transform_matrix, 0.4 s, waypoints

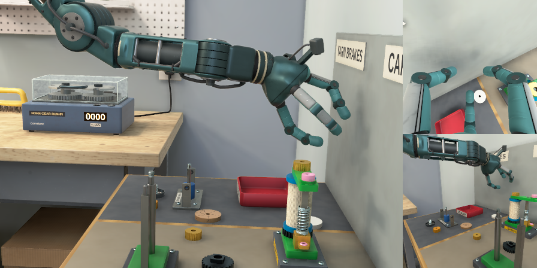R 660 -413 195, 62 -42 -66, -78 -24 -57, 60, tips 0 -38 152, 33 19 152, -33 19 153. Camera 105 -1197 365, 36 91 -20, 93 -36 3
matrix: -0.083 -0.782 0.618 0.660 -0.872 -0.243 -0.425 -0.413 0.482 -0.574 -0.662 0.195; gripper: 0.060; thumb: 0.000 -0.038 0.152; index: 0.033 0.019 0.152; middle: -0.033 0.019 0.153

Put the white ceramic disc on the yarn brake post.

matrix: -0.082 -0.782 0.618 0.660 -0.872 -0.243 -0.424 -0.412 0.482 -0.574 -0.662 0.103; gripper: 0.059; thumb: 0.000 -0.037 0.152; middle: -0.033 0.019 0.152
